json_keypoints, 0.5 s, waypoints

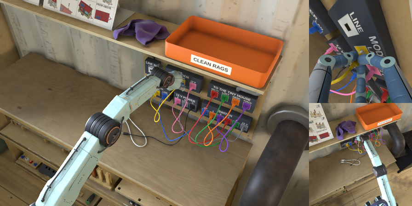R 841 -59 293, 76 -1 -66, 35 -84 41, 5, tips 0 -14 146, 2 1 140, -12 8 146. Base. Camera -225 -570 1298, 61 38 -70, 52 -85 0
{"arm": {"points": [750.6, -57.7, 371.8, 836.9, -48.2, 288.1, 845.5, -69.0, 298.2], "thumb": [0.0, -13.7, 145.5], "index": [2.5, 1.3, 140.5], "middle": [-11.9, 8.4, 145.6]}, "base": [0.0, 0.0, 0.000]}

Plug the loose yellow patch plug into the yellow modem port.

{"arm": {"points": [755.5, -55.2, 369.9, 843.2, -49.8, 287.5, 849.8, -66.7, 295.9], "thumb": [-1.0, -0.9, 138.8], "index": [-0.4, -0.9, 138.5], "middle": [3.2, -2.8, 135.6]}, "base": [0.1, 0.1, 0.000]}
